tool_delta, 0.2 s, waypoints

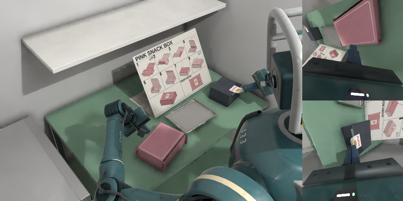R 442 823 1062, -56 71 43, -52 -70 48, 0. L -21 804 779, 46 81 36, -78 56 -26, 0. Base. Camera 1727, 0 64 77, 100 0 0

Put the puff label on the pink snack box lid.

R508493472500500500499 L500500500500500500501 B500500500
